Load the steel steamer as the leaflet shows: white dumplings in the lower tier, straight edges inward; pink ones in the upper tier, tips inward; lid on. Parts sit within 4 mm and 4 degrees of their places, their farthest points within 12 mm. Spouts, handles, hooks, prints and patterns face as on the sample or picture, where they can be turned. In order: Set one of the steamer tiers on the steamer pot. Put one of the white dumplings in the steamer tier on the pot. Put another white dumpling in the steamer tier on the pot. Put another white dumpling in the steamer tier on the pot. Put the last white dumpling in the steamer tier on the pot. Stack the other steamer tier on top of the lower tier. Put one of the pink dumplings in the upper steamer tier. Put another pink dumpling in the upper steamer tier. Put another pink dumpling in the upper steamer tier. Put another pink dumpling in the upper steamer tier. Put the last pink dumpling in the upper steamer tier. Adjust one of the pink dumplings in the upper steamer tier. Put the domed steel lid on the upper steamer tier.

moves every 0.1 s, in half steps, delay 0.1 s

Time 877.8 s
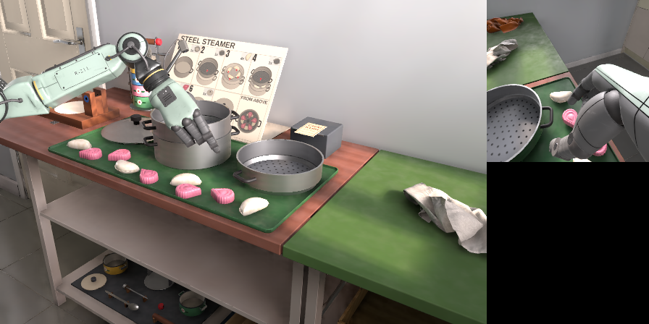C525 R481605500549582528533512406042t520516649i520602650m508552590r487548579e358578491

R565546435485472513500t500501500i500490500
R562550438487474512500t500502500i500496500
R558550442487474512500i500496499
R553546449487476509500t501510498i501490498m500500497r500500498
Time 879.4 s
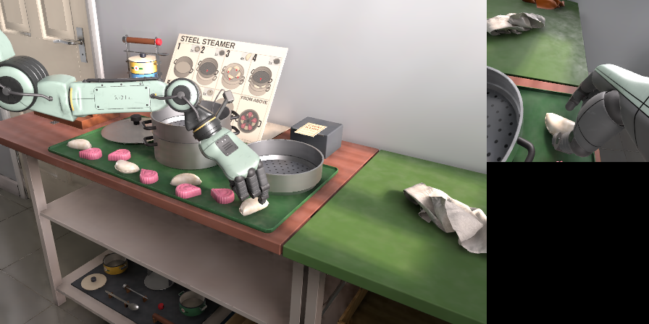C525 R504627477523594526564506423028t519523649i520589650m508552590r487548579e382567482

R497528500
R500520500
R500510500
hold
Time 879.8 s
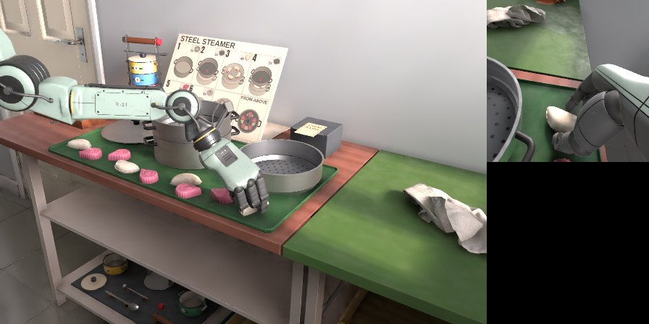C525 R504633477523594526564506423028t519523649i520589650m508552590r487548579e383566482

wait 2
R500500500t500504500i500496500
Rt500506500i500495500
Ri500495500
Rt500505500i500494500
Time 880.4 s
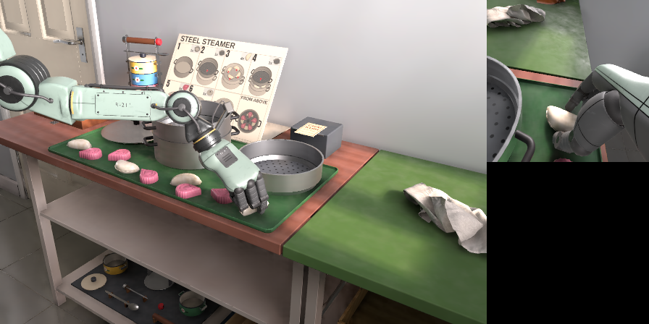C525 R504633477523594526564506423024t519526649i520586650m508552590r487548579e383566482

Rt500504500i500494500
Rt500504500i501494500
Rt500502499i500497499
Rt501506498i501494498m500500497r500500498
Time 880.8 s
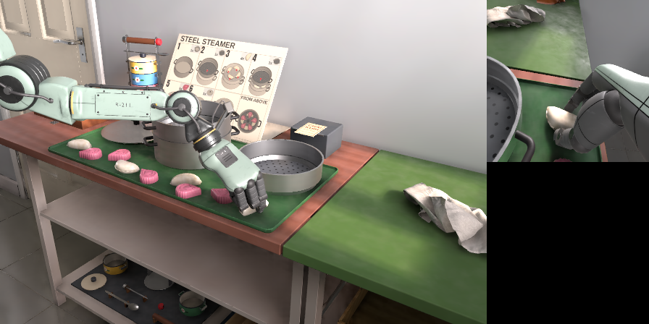C525 R504633477523594526564506423018t519530649i520582651m508552590r487548579e383566482

Rt501508498i501492498m500499496r500500496
hold
R499490501m500500496r500500496
R497472503500498500500m500500496r500500497
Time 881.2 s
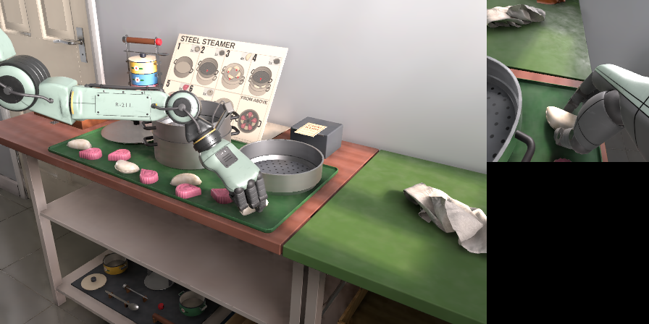C525 R504633477523594526564506423015t520531648i520580650m508551586r487548576e383566482

R489452515500490500500m500500496r500500497
R476438533500478500500t500507499m500500496r500501497
R465432548500468500500
R459432556500466500500m500500496r500501497
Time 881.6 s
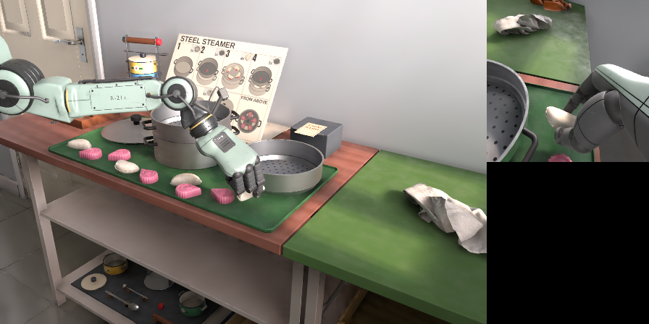C525 R501624481521594527570505429014t520532648i521579650m508552582r487549572e378569483

R456436562500464500500i501493499r500501497
R454444566501464501500
R451454571501464501500t501507499m500501498r499501498
R448462577501462501500i501492498r499502499
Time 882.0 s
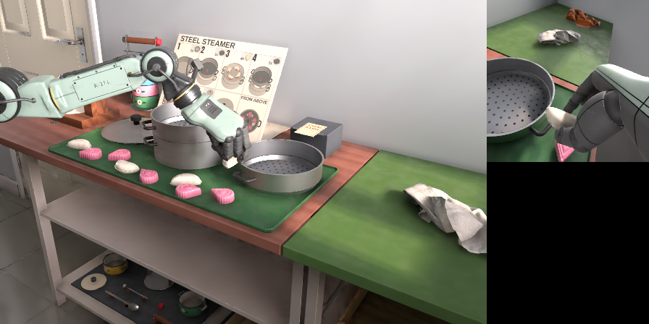C525 R491609494513594531586505449013t519533648i521578650m508552578r487550569e371573484

R445468579501462501500
R444470578501464501500m500502499
R444472581501464501500
R444472581501464501500
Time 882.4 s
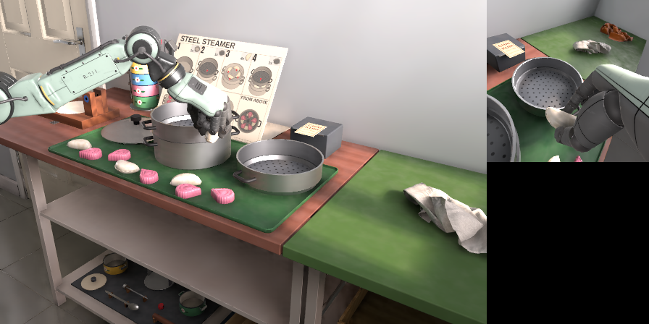C525 R479602511505594533597504474013t520533649i521578650m508553576r486552568e365576486

R445478579501464501500
R447488578501464501500
R448504577501464501500
R450520575501464501500
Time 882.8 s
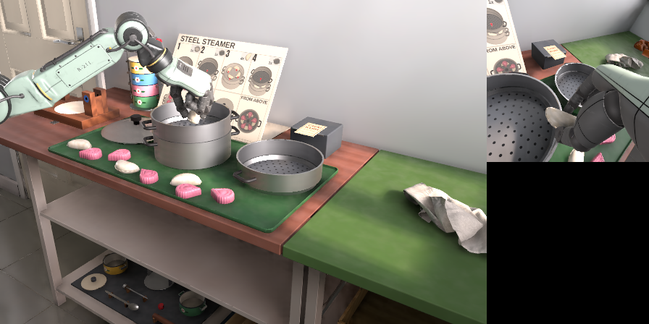C525 R466597528496594533600504501013t520534649i521578650m508554575r486552568e361577489

R453532570501464501500
R457542563501466501500
R465544551501474501500
R476534533501482501500
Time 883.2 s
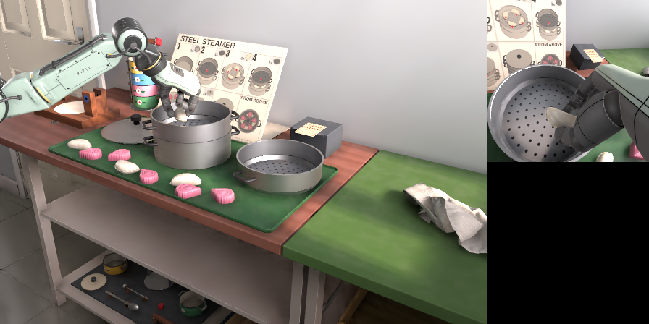C525 R455603543486594530596505528013t520534649i521578650m508554575r486552568e357579491

R486520518501488501500
R495508507
hold
hold
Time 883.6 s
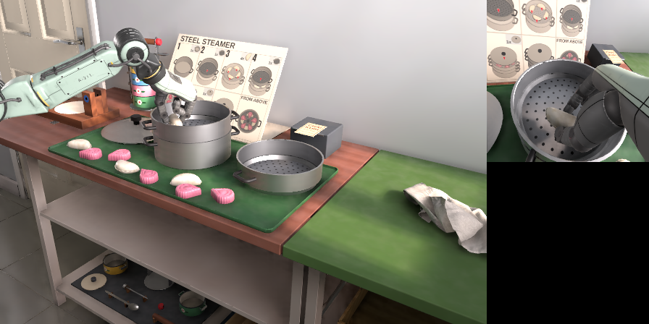C525 R451608548483594529593506537013t520534649i521578650m508554575r486552568e356579492

hold
R501514501500502500500
R501528501500504500500
R501528501
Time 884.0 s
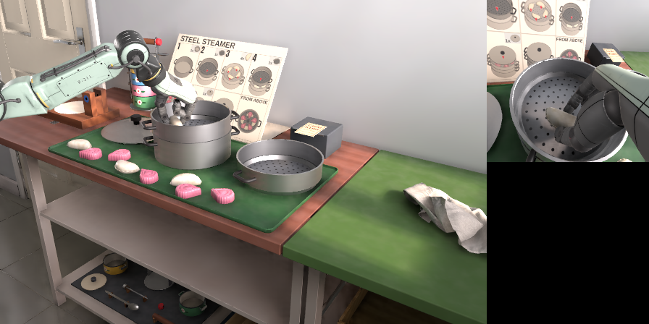C525 R452611548483594530593506536013t520534649i521578650m508554575r486552568e356579492

R501522501
R500512500
hold
hold
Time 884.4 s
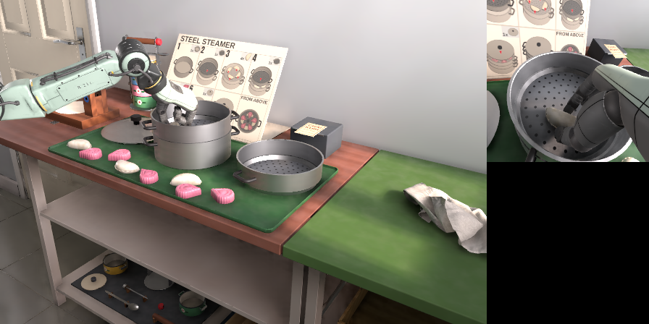C525 R452615549483594530593506535013t520534649i521578650m508554575r486552568e355579491

Rt501505499i500495499
R497500500t500502500i500498500
Rt500499500i500501500
hold
Rt500499500i500501500
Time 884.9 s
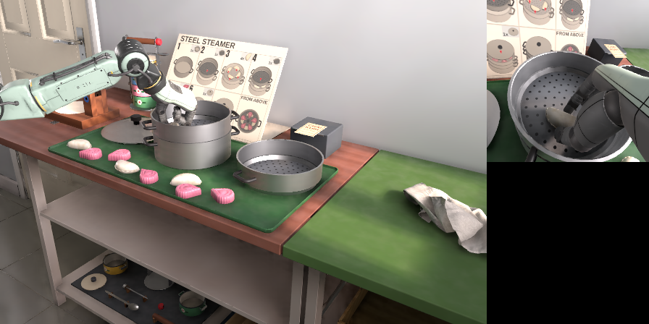C525 R452615549483594530593506535014t520533649i520579650m508554576r486552568e354580491

Rt500499500
Rt500497500i500503500
Rt500494500i499506500m500499504r500498503
Rt500495500m500498508r501497507
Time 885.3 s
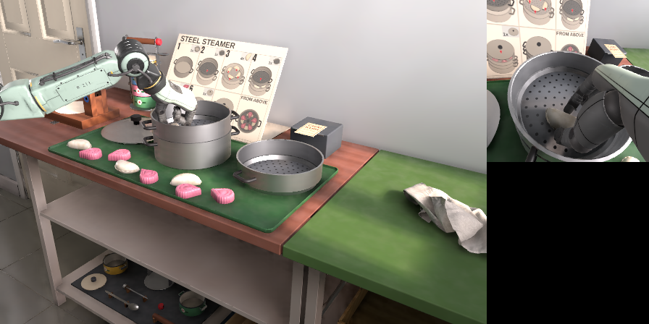C525 R452615549483594530593506535017t519531649i520580650m508554576r486552568e354580491

Rt500497500m500498509r501497508
Rm500499509r500499507
Rr500500505
Rm500500503
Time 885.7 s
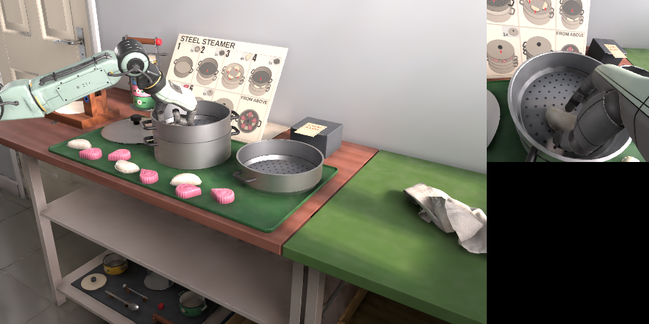C525 R452615549483594530593506535024t519526649i519586650m508552585r487549576e354580491

Rm500501502r500500502
R499500499500500503500
R499498499497500508500
R500494500494500517500
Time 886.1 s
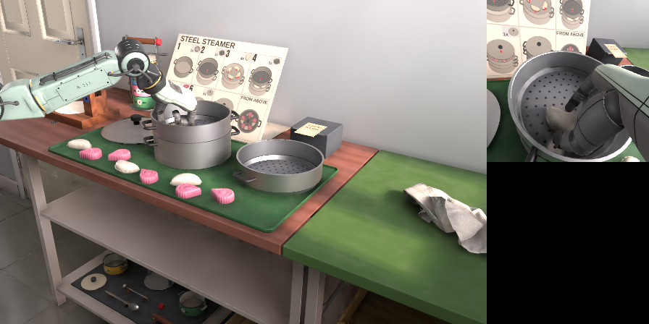C525 R451615548482594530593506535024t519526649i519586650m508552589r487549579e355579491

R497492500492500521500
R496492498490500522500
R496494498490500525500
R496492498490500525500
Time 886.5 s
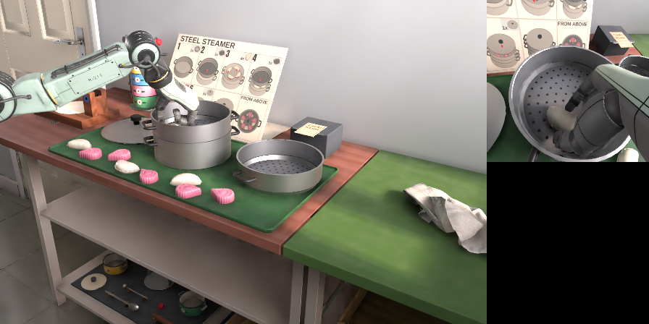C525 R450613548471592525592519534024t519526649i519586650m508553589r486549579e362577494

R496494498492500521500
R497496497494500514500
hold
R499498501500500503500
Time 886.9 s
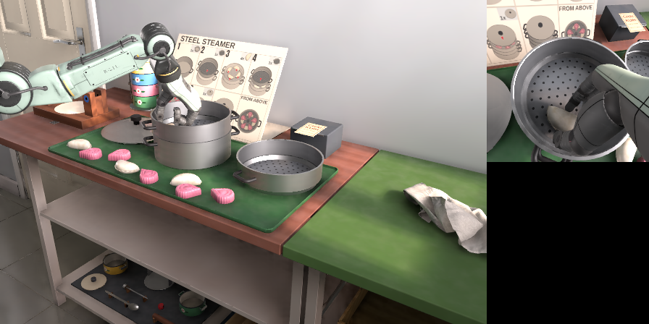C525 R449612547456588520587537532024t519526649i519586650m508553589r486549579e370573496

hold
R500500500
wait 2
R500500500
R503498500
R503484500
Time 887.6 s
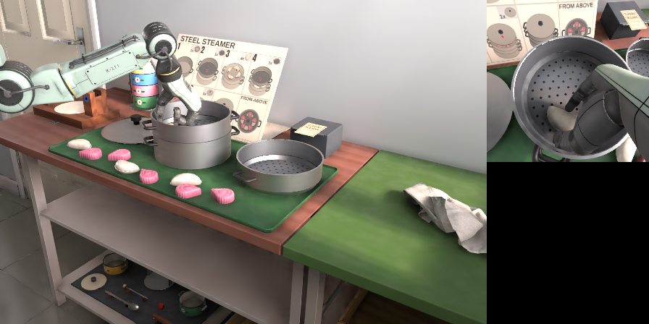C525 R449612547454587519586539532024t519526649i519586650m508553589r486549579e370572497

R501468499
R502452490502502496500
R504446483503504494500
R504454483
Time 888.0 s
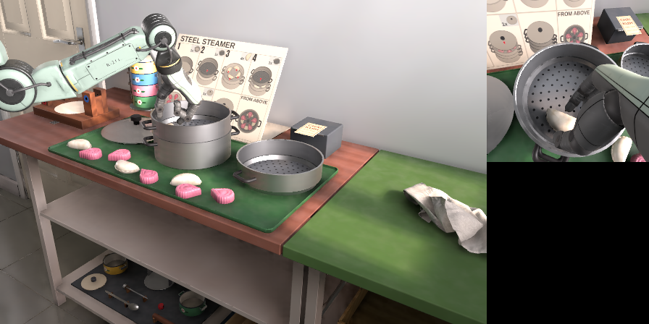C525 R449605546455587520587537531024t519526649i519586650m508553589r486549579e371572497

R503468489501502499500
R503484494
hold
hold
